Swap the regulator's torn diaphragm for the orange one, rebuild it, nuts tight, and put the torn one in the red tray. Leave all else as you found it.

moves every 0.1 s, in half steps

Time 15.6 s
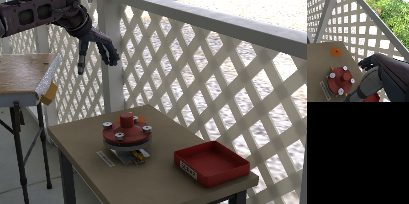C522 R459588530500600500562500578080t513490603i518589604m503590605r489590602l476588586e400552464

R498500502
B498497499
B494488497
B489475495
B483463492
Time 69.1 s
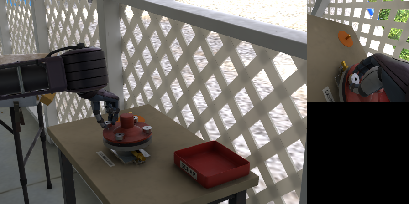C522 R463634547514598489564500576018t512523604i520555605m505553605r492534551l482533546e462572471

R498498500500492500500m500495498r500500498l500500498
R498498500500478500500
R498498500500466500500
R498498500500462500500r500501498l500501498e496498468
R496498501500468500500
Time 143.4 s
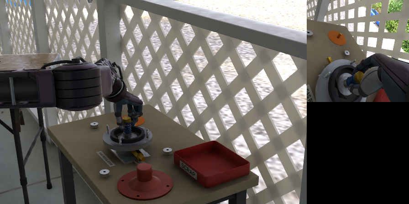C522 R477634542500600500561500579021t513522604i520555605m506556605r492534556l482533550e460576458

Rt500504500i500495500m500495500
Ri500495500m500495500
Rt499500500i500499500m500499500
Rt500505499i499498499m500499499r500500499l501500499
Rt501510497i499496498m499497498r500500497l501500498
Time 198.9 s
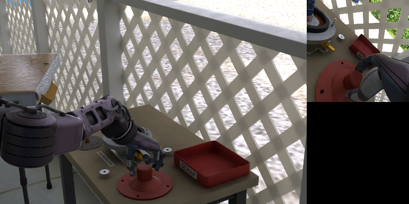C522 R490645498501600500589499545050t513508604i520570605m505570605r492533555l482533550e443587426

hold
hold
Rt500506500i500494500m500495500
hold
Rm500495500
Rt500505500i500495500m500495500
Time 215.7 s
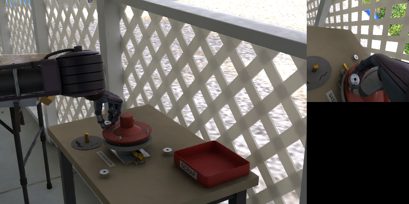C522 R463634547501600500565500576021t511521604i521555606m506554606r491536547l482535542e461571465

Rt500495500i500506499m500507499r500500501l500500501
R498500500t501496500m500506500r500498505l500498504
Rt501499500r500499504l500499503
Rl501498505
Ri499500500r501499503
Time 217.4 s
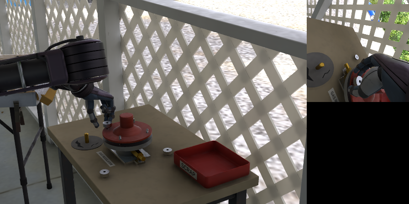C522 R459634548514598489565499576031t512518605i520560605m505562606r492534555l482532550e462569475

R544500451
R562500474m500494499
R552502515m500494499
R502500555i500496500m500498500
R455502563i500499500r500500501e502484575
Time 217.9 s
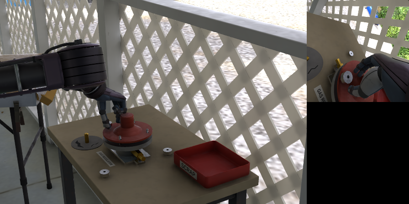C522 R467634547514598489565500576030t512518605i520560605m505560605r492534555l482532550e462569472

R434500527m500501500
R444496484t508507500
R494498446500500500500
R543500437t501502500
R566502472
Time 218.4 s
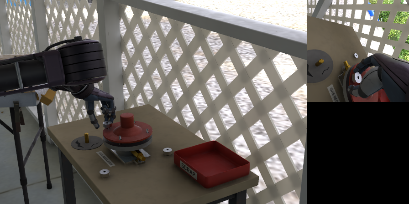C522 R461634545514598489564499577034t513518604i521564606m506566606r492534556l482532550e461569470

R552502515m499494499
R502498555e503486558
R455502563e502484577
R434500527e500490545
R442498484t508506500m500501500e500502498
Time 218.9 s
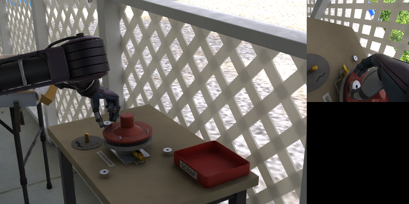C522 R461634551514598488564500576033t510515605i520560605m505560605r492534556l482532550e462567478

R496500446t504504500e499510439
R545500437t501501500e495512418
R566500472m500497499
R552502515m500494499
R502498555
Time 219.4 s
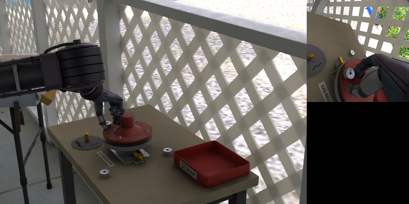C522 R467634544514598489564499576030t513518605i520561605m506561605r492533555l482532550e461569469

R457504563m500499500
R434502529
R444498484e498496500
R494498446t503505499
R543498437t501501500
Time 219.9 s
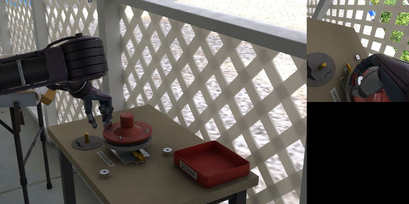C522 R458634547514598489564499577031t513518605i520560605m506563606r492534556l482532550e461568474

R564500472m499497499
R552502515m499493498
R502500555m499499500
R457504565e502486577
R434502529e501488547
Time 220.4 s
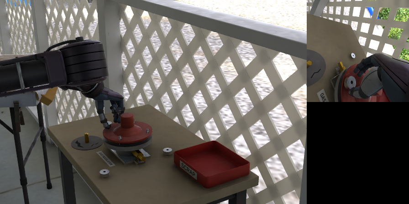C522 R465635549514598488565500576035t507512605i520560605m505560605r492534556l482532550e462568475

R444498484t507507500e498494500
R494498446
R544498439t500502500
R564500472m500496499
R552502515t499500500m500494499
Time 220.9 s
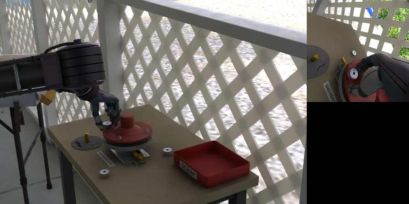C522 R465634543514598489564500577031t513519605i521564606m505562606r492534555l482532550e461569467

R502500555
R457504563m500500499e502486577
R436502528m500501500e500486545
R444498484t508506500
R494498446
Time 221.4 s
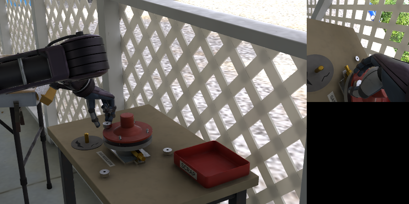C522 R459634550514598488564500576030t512517605i520560605m505561605r492534556l482532550e462567477

R539498436
R546500451m499496499
R525502471m499493499
Ri499492499
Ri499494499m500499500
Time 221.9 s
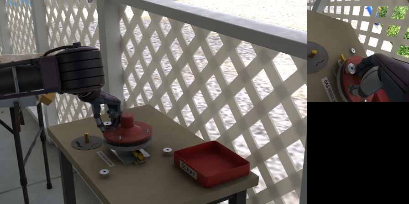C522 R465634540514598489565499576030t513519605i520562606m505560605r492534556l482532550e461570465

Ri500495499
Rm500501500
R501500504i500496500
R517500523i500496500
R524500544i500496500
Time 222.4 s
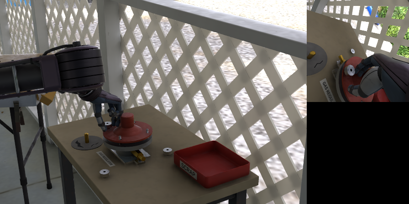C522 R466634543514598489565499576028t513519605i520558605m505561605r492533554l482532550e461570466

R499502563e504486564
R457506563i500502500e502482575
R436502526i500503500
R442498484t507507500
R494498446
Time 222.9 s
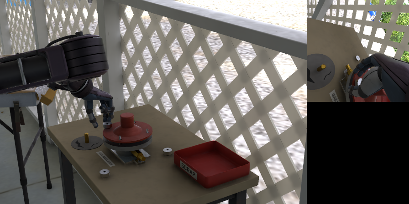C522 R458635548514598488564500576029t513518605i520560605m505561605r492534556l482532550e462567477

R544498439
R566500472
R552502515t499500500m499493499e501496504
R502500553m500498500e503486558
R459506563e502486577
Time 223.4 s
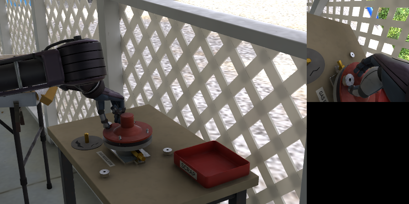C522 R466634548514598488565500576031t508516605i520560605m505560605r492534555l482532550e461568472

R436504528
R444500486t508506500
R494498446
R544498439t501501500
R566500472m499497499
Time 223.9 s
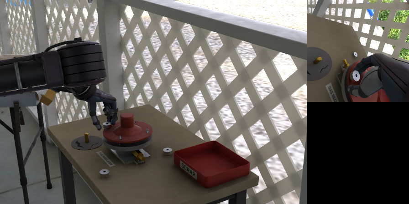C522 R463634543514598489564499577033t513518605i521566606m506563606r492534556l482532550e461569470

R552502515m499494498
R504500552m500499499e505504552
R459506563e505504570
R436504528e502502544
R444498486t507506500
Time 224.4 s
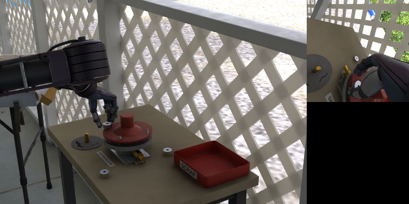C522 R460635550514598488564500576031t511516605i520560605m505560605r492534556l482532550e462570477

R494498448
R544498439
R566502472m499497500
R553502513m499494499
R504500552e503490560
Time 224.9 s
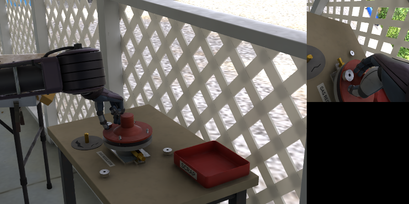C522 R467634545515598489564499576029t513518605i520561605m505560605r492533555l482532550e462571468

R461508562r500501501e502486577
R436504530r500501501
R443498486
R494498446
R543498437
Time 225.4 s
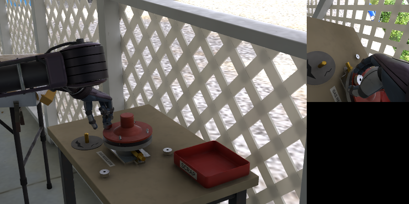C522 R460634546514598489564499577033t513518605i520560605m507567606r492534556l482532550e462570473

R566502472m499497500
R552502515m499494499e500494510
R504502554i499495500
R463508564i500499500r500501501
R438506528
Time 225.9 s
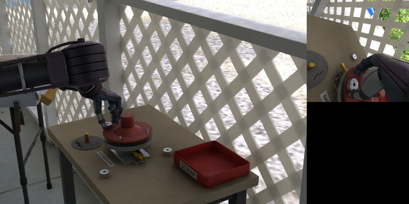C522 R463635550514598488565500576035t508512605i520560605m505560605r492534556l482532550e462570475

R444498486
R494498446m500501500
R542498439e495506418
R564500472m499497499
R554500515m499493499
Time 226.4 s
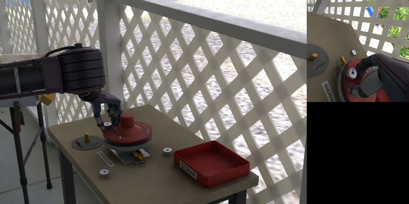C522 R465635543514598489564499577031t513518605i520562606m505561605r492533554l482532550e461571467

R505500552i499495499m500498500
R467506563i500499500r500501501
R453504533r500500501
R467500498
R496498476t504507500
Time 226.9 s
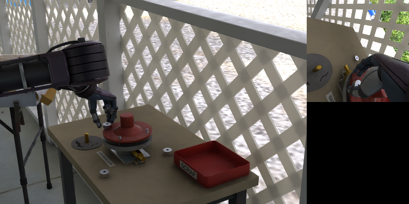C522 R461635550514598488565500576030t513518605i520560605m505560605r492533555l482532550e462570476

R513498473t501502500e498498468
R514498485
Rt499499500
hold
hold
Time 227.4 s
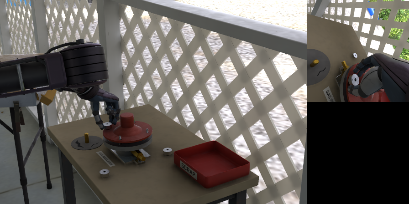C522 R463635547514598489565500576029t513518605i520560605m505560605r492533555l482532550e462570472

hold
R498478498t500497500i500503500m500503500
R502456500
R520432496503498504500
R543422490503496506500
R574434482505494507500
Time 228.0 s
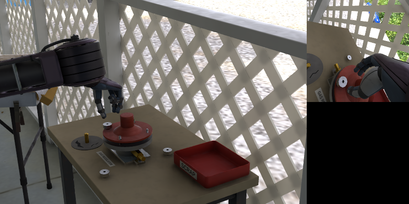C522 R467624546512599490564500577034t512516605i520563605m505563605r492533555l482532550e461567467

R600458478505492507500e491500449
R613490475505494507500
R615514475505494507500
R609544476505494505500
R600564477507492505500
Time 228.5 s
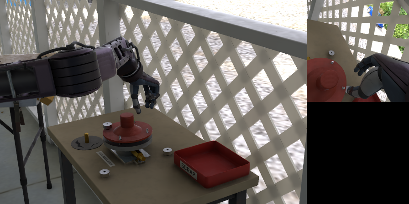C522 R492622541505600495559501581035t512516605i520563605m505563605r492533555l482532550e460570459

R578588482507494505500
R556600486505494505500
R531598492503494506500e508534523
R513584495503496504500
R502550500502498502500
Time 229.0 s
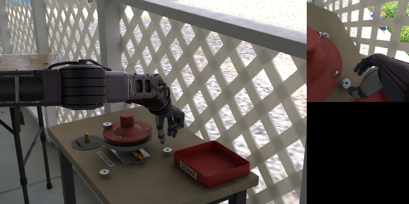C522 R505644538500600499555501583035t512516605i520563605m505563605r492533555l482532550e462578463

R498522500
hold
hold
hold
R496510499
R496522499
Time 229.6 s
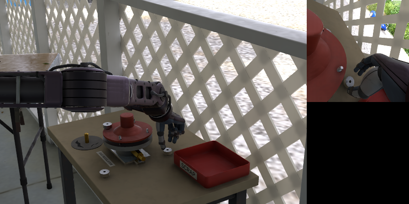C522 R505647538500600500555500584035t512516605i520563605m505563605r492533555l482532550e462580464

R496530499
R498526500
R498516500
hold
hold
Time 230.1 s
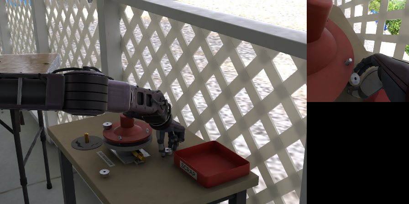C522 R505653537500600500555500584035t512516605i520563605m505563605r492533555l482532550e462582465

hold
Rt500506500i500495500m500495500
hold
Rt500506500i500494500m500495500
Rt500505500i500494500m500495500
Rt500505500i500494500m500495500
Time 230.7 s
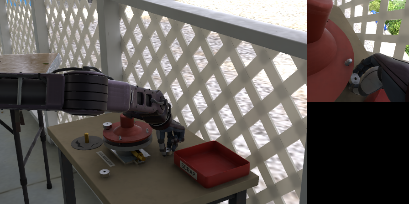C522 R505652537500600500555500584021t513522605i520556606m505556605r492533555l482532550e462582465

Ri500494500m500495500
Rt500500499i500499500m500495500
Rt501506498i499497499m500498499
Rt501511497i499495498m500497498r500501498l500501499
Rt501514497i499494498r500500497l501500498
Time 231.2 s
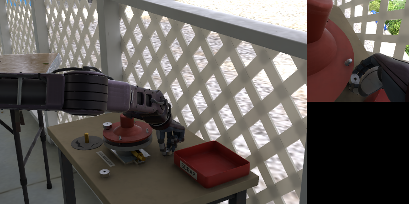C522 R505652537500600500555500584018t512523604i520554606m505554605r492534555l482533549e462582465

Rt501511498i499495499
Rt501510498r500500498l501500498
Rr500500498l501500498
Ri499494498m500496498r500500498
Ri499493498r500500498l500500498
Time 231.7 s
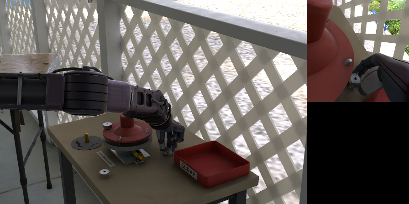C522 R505652537500600500555500584018t512524605i520555606m506554605r492534551l483533546e462582465

R496496501t502510497r500500498l500500498
R496476501500502500500t502511497r500500498
R496452501500504500500r500500498l500501498
R492424501500506500500
R482406501500508500500r499501499e494464477
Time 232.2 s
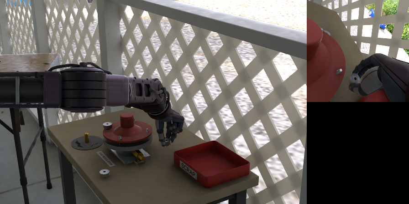C522 R504643538500600500557500582018t512524605i520555606m506554605r492533548l482534544e462579463

R466398502500510500500t501512497m499496499l500501499e491460473
R451404501500512500500e488462468
R440436503500510500500t501513497i499493498m500495499r500501499
R438468503500508500500i499492498
R454504502m500495498r500501499
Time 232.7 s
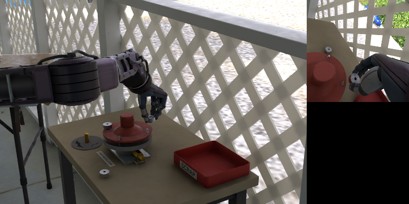C522 R493627538501600500564500577018t512524605i520555606m506554605r492535547l482535543e459572456

R474522503500502500500r500501499l500501500
R490522500
R496510501
hold
hold
hold
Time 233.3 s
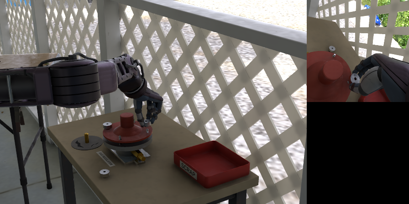C522 R491630538500600500564500577018t512524605i520555606m505554605r492536547l482535543e459573456

R500502500
R500506500
R500512500
R498514502
R498516502
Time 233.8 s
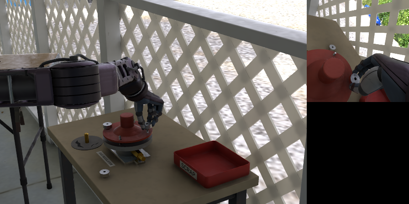C522 R491633538500600500564500577018t512524605i520555606m505554605r492536547l482535543e460574456

R498514500
R498510498
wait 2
Rt502510497i499494498m500497499
Rt501503499i500498499m500499499
Rt500499500i500501500m500501500
Rt500497500i500503500m500503500
Rt500495500i500505500m500505500
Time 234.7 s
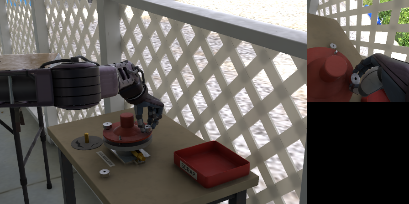C522 R491634538500600500564500577022t512522605i521557606m505556605r492536547l482535543e460575457

Rt500494500i499506500m500506500r500500503l500498502
Rt501497500i499503500m500504500r500499503l500499502
Rr500498506l500499504
Rr500500504l500499502
Rr500500503l501498503
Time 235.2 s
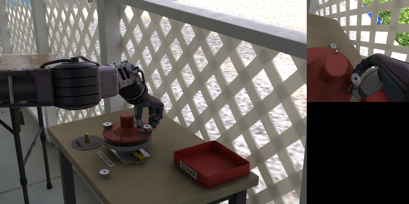C522 R491634538500600500564500577030t513518605i520561606m505561605r492534552l482534547e460575457

Rr500500502l501499503
Rr500500502l501500503
Rl500500502
Rr500500501
R493498505
R486496513r500499501
R474496511
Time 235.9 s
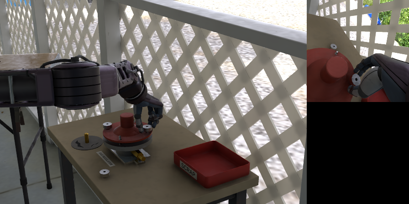C522 R491634539500600500564500577030t513518605i520561606m505561605r492534555l482533550e460575457

R462496503
R480498481
R525498457m500499500
R558500461e495502483
R564500494m499491499e506494521
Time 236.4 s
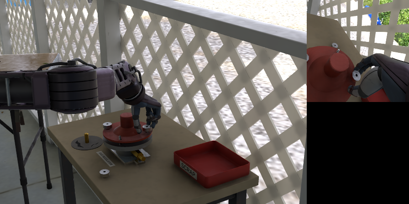C522 R491634535500600500564500577034t513518605i521566606m506563606r492534556l482533550e459575453

R529500535i499494499m500496499e513488548
R475498564m500499500e512486553
R438498548m500501500
R430498505t505503500
R467498463t507508500
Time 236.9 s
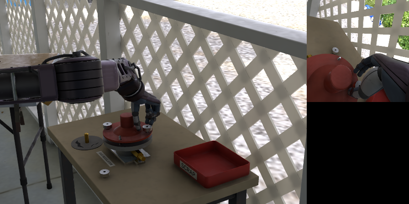C522 R488634542501600500564500577031t512516605i520560605m505560605r492534556l482533550e460573460

R522500435t501503500
R558500453t500501500
R564502494m499493499
R529502535
R475498564e515486558
